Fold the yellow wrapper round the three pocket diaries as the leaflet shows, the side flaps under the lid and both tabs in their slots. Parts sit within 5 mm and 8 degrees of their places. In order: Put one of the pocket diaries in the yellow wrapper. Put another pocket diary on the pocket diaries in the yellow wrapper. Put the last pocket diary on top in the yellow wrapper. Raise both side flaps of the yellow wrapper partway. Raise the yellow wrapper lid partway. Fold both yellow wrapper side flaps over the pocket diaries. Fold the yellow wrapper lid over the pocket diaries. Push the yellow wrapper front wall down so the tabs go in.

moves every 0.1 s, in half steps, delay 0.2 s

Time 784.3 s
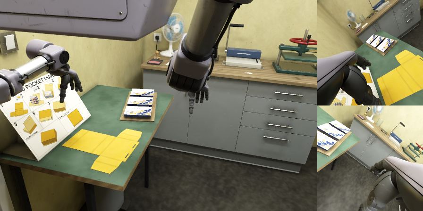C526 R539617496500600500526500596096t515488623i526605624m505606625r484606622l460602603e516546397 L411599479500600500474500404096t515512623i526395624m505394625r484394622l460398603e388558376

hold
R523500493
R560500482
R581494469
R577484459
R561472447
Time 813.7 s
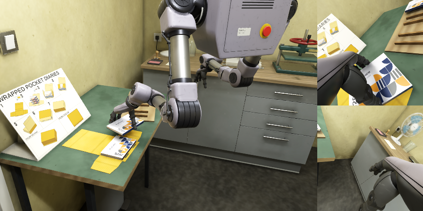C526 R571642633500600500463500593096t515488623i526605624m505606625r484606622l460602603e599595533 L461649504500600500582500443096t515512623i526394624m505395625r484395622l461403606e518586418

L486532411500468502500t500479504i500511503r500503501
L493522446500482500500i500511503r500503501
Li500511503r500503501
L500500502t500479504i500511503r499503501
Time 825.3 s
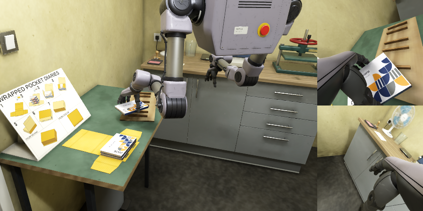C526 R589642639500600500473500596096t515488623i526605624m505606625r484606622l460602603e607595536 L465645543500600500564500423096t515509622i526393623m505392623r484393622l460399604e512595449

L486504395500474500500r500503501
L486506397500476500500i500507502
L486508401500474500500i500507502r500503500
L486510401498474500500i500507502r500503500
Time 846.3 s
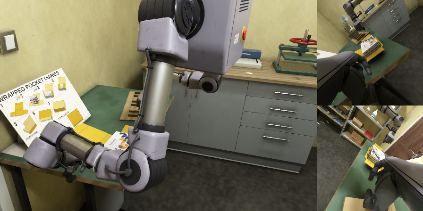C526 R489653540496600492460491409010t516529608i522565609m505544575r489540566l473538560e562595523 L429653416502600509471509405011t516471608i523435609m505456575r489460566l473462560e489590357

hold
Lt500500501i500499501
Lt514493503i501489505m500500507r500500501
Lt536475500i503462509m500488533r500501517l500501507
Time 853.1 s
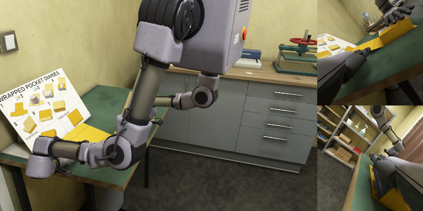C526 R473670481482590460464456418030t556604575i530643597m505654601r480645597l456623585e548600486 L411670443502596527496527404029t555396574i530357597m505347602r480356598l456377585e476596386

Rr500498503l500499500 L512506541
Rr500498503l500500499 L514498543
Rr500498502 L513498539
Rl500500501 L509500523
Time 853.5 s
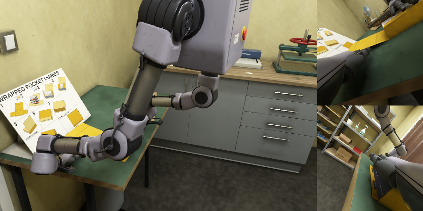C526 R473670481482590460464456418030t556604575i530643597m505653602r480644597l456623585e548600486 L410674451501597526498526403029t555396574i530357597m505347602r480356598l456377585e474596394

Rl500499501
Rm500496504
Rr500498503l501497503
Rm500496505l500501499
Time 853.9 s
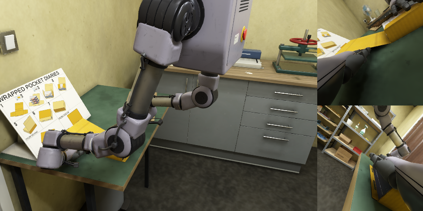C526 R473670481482590460464456418029t556604575i530643597m505653602r480644598l455623584e548600486 L412674457500597526498526403029t555396574i530357597m505347602r480356598l456377585e476597398

Rm500497504r500498502
Rm500496505r500499501l499502496 L504492501504500499500
Rm500497504l500501497 L509468507512504498500
Rl500501498 L521444505516510500500
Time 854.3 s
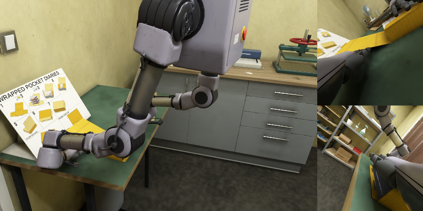C526 R473670481482590460464456418029t556604575i530643597m505653602r480644598l456621587e548600486 L412674457500597526498526403029t555396574i530357597m505347602r480356598l456377585e476597398

Rl500501497 L541428492512512498500
Rm500498503l500502496 L560432480504512497500
Rm500497503l500502495 L569450474500514498500
Rm500497503 L569474476500516500500i500499499
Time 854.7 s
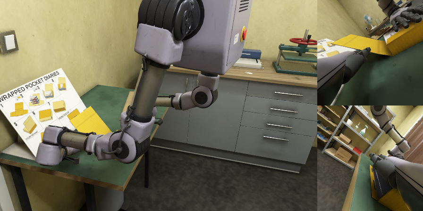C526 R473670481482590460464456418030t556604575i530643597m505654602r480644598l456621587e548600486 L417663457502594534493534406029t555396574i530357598m505347602r480356598l456377585e481598392

Rm500496504l500502495 L562492479502518500500
Rm500498502l500501496 L552504483502516498500
Rm500498502 L541508486500514498500i500499499
Rm500498501l500500499 L535512487500512498500i500499498
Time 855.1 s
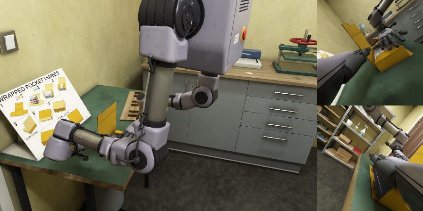C526 R473670481482590460464456418029t556604575i530643597m505653603r480644598l456622583e548600486 L431656452506594533482534408030t555396574i530356597m505347602r480356598l456377585e492599384

Rm500498501r501500500l500500502 L527516490500510500500i500500499
R502504498500500498500m500498501l500499504 L521516491500508500500
R503498490492500501500m500498500 L513510494
R516494482486502504500m500499499r500501499l501497504 L506506497
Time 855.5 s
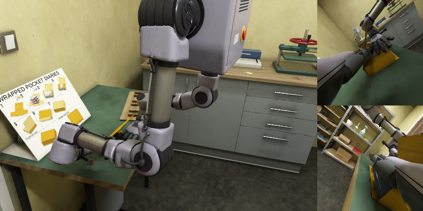C526 R473670481482589459464455418029t556604575i530643597m505653603r480644598l455623581e548600486 L438658450509594533474534410030t555396574i530356595m505347602r480356598l456377585e496599382

R549496477m500500497l500499502 L506506499
R582498477m500503496 L508506501
R598496479504504499500m500502498 L508508499
R597494487506508497500 L506510499
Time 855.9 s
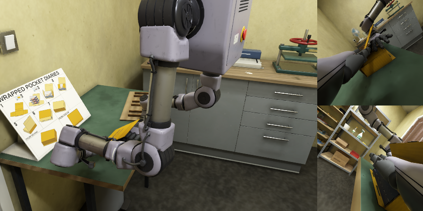C526 R478669478479586454464449422028t556604575i530643597m505651603r480645597l456621586e553600485 L440660449510594533473534410030t555396574i531355594m505347602r480356598l456377585e496599382

R578494497507508495500m500500501 L506512499i500502502
R559494506508508497500 L506512499i500502503
R551494507508506497500m500500501 Li500502503
R551496521509504495500 L502508500502502498500
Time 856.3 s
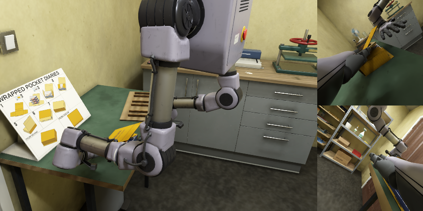C526 R498668475479588458460453421029t556604575i530643597m505653601r480645597l456621586e573597479 L442662449510594533473535410030t555396574i531355594m505347602r480356598l456377585e497599383

R544500557509500495500 L505520503507504491500i499504505
R530502589511498494500 L505526507510504486500
R520502600511496494500 L503522510510502486500
R511502593509494495500 L501516506507502491500
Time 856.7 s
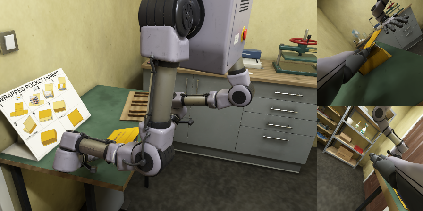C526 R508667481481592465456460419029t556604575i530643597m505653602r480645597l456621586e584594482 L443665449514593535473538411030t555396574i530356595m505347602r480356598l456377585e495599383

R493504594509494495500 L501516504507502491500
R473504595507494495500 L501512506507502491500
R458504591507494495500 L498506502
R447506584508494497500
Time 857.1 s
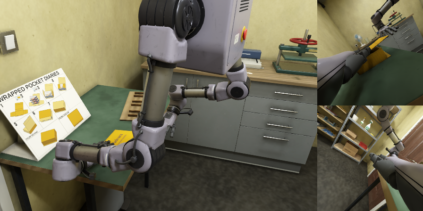C526 R511668503486595472458468415029t556604575i530643597m505653602r480645597l456621586e585594501 L444668451523588542475547415029t555396574i530357598m505347602r480356598l456377585e489599386

R435506571506494497500
R420506553506494497500
R410504534506492499500
R416502522504492499500 Li500501501
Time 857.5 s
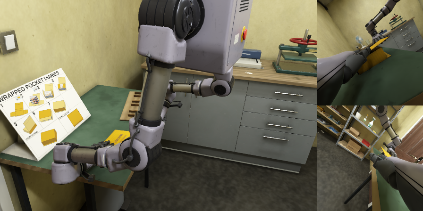C526 R497669523490596476461474412029t556604575i530643597m505653602r480645597l456621586e564598514 L444669451525587543476549416029t555396574i530358598m505347602r480355597l456377585e487599386

R453500508
R490500501
hold
Li500501501
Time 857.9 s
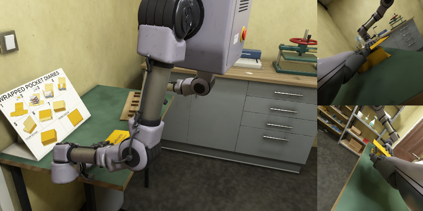C526 R483669527491597477465475410029t556604575i530643597m505653602r480645597l456621586e551598516 L443669451525587543476549416029t555396574i530357597m505347602r480355597l456377585e487599386

hold
hold
R502502502
hold
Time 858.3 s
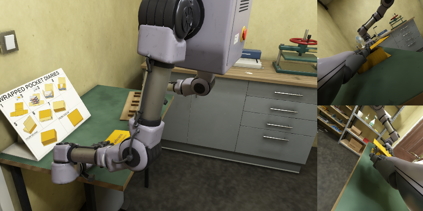C526 R483669527491597477465476410029t556604575i530643597m505653602r480645597l456621586e551598516 L444669451525587543476549416030t555396574i530357597m505347602r480355597l456377585e487599386

hold
hold
R486500486500496500500 L500504500
R474500473500494500500 L500506500
R478500471500496500500 L500504500
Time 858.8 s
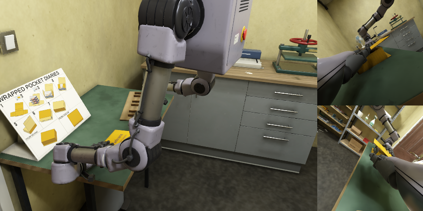C526 R484670527491597477465476410029t556604575i530643597m505653602r480645597l456621586e551598516 L444669451525587543476549416030t555396574i530357597m505347602r480355597l456377585e487599386

R491500479 Li500501501
R496498484 Lr500502502
R500494486
R522472487492508503500 Lm500501501
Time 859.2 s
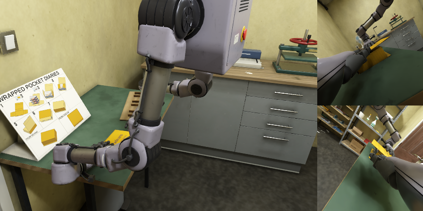C526 R480670522492597477468476409029t556604575i530643597m505653602r480645597l456621586e547599512 L444670451525587543476549416030t555396574i530357597m505346601r480354596l456377585e487599387

R548452479487516506500m500502498
R555452458487516506500
R543466432487512506500 Lm500501501r500502502
R526484410490508503500
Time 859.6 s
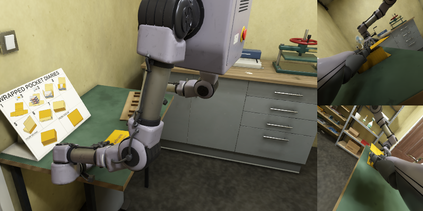C526 R484664519488596473463471412029t556604575i530643597m505653602r480645597l456621586e557599510 L444669451525587543476549416030t555396574i530357597m505346601r480355597l456377585e487599387

R517500403494508503500 Lr500502503
R514506397494508503500
R515508399494508503500 Lm500501502
R515508399494506503500
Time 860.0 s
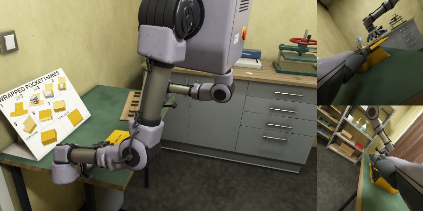C526 R491660500483593468457464417030t556604575i530643597m505654601r480645597l456621586e571599497 L444669451525587543476549416030t555396574i530357597m505346601r480355597l456377585e487599387

R513510403494506503500 Lr500502502
R511524430
R508538458498504500500 Lm500502502
R504528483 Lr500503503
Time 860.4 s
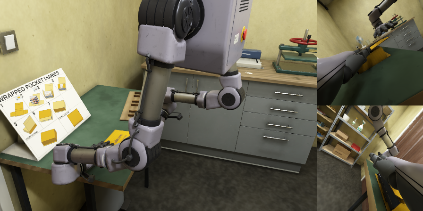C526 R494661478480592466454460421030t556604575i530643597m505654601r480645597l456621586e573596475 L444669451525587543476549416030t555396574i530357597m505346602r480355597l456377585e487599387

hold
Li500499500m500501500
hold
hold
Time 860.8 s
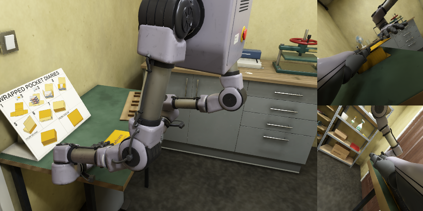C526 R495667473479591465452459422030t556604575i530643597m505654601r480645597l456621586e573595471 L444669451525587543476549416029t555396574i530358598m505347602r480355597l456377585e487599387

Lm500501502
Lm500502502r500503504
Lm500501502
R500500500 Lm500501501
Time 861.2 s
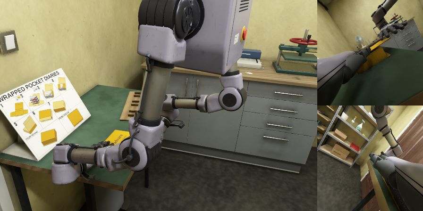C526 R495667473479591465452459422030t556604575i530643597m505654601r480645597l456621586e573595471 L444670451525587543476549416030t555396574i530357597m505347602r480355597l456377585e487599387

hold
hold
R500522500500498500500 L508500499494498489500m500500501
R502542502 L514496496493496475500
R501546504500498500500 L516494498492496469500
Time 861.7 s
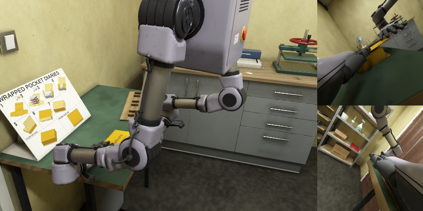C526 R495667473479591465452459422030t556604575i530643597m505654601r480645597l456621586e572595471 L444669451525587544476549416030t555396574i530357597m505347602r480355597l456377585e487599387

R496538503l500499501 L516494498492496469500m500500499
R498524500 L516496496492496469500m500500499
R500508500 L516496496490496471500m500500499r501504504
L512498496493498481500m500501500
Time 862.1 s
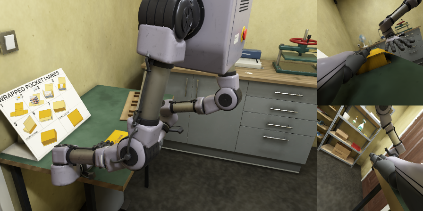C526 R494676473479591464454459422030t556604575i530643597m505654601r480645597l455624582e569597476 L448668451543581541490549413029t555396574i530357597m505348604r480354596l456377585e485599387

Rl501497503 Lm500501500r501506506
Rl501497504 Lm500496495
Lr501506506
Lm500494493
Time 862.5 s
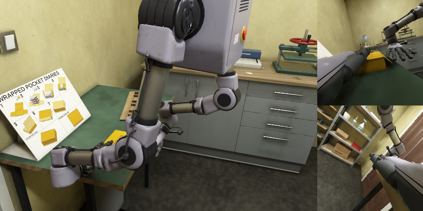C526 R494676473478591465454459421030t556604575i530643597m505654601r480645597l455624583e569597476 L450667450550577540496548412027t555396574i530357597m505351608r480353595l456377585e485599387

R498500500l501497504 L506504497m500496495
R494498501l501496504 L508504497m500501500r501508509
R488496504 L509504495m500501500r501509509
R484496504l501497503 Lm500501500r501509510
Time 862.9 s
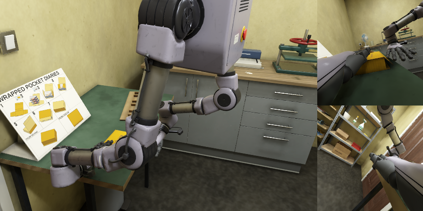C526 R494676473479591465454459421030t556604575i530643597m505654601r480645597l456623584e569597476 L450667450550577539496548412029t555396574i530357597m505348604r480353594l456377585e485599387

R484498504l500499502 Lm500495494r501509510
R484500504l500500501 Lm500494493r501510511
R484500504 L500508498499500508500m500494492r501508509
R488500504l500501499 L494510501501502520500m500497495r501508509
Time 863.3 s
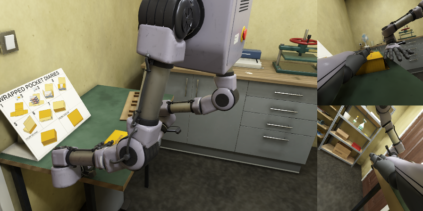C526 R492675474479591465454459421030t556604575i530643597m505654601r480645597l456620588e566598477 L451667450550577540497548412028t555396574i530357597m505351607r480354595l456377585e486599387

R492502503l500502498 L492514501502502528500m500501500r501508509
R494504501l500502497 L490514501504502530500r501509510
Rl500501498 L490514501504502530500m500501500
R496502501l500501499 L492516501502502530500m500497497
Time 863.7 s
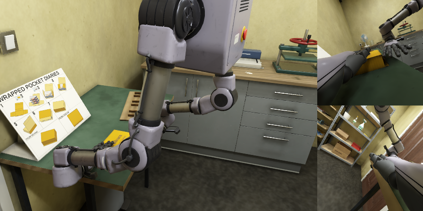C526 R491676474478591465455459421030t556604575i530643597m505654601r480645597l456620588e566598477 L449668450540581542491549413028t555396574i530357597m505349606r480354596l456377585e487599386

Rl500501499 L492518501502502530500m500497496r501508508
L492518501502502530500m500497496
Rl501498502 L494514501501500522500m500498497
Rl500501498 Li500503503m500498497
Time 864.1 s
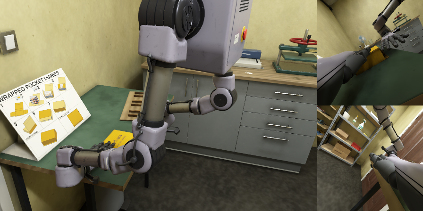C526 R491676474479591465454459421030t556604575i530643597m505654601r480645597l456622586e565598477 L445670451521586547479551416030t555396574i530357597m505347603r480355597l456377585e490599384

L502510498494502503500
Li500503502m500499498
Rl500502496 L504510497i500501501m500499497
R496504501l500502496 L506510497m500499497r501507507
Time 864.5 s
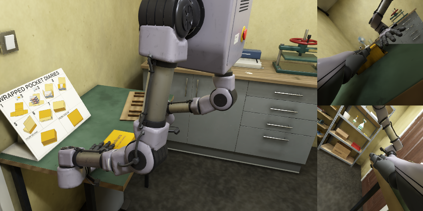C526 R490676474478591465455459421030t556604575i530643597m505654601r480645597l456621587e565598477 L444671452513586549474551418031t555396574i530356596m505346601r480356598l456377585e491599384

R494506501l500502496 L508510497i500502502m500498495
R492504503l500501496 Lm500498495
R488502504 L508510497i500503503m500497494
R486500502l500499498 Lm500497493
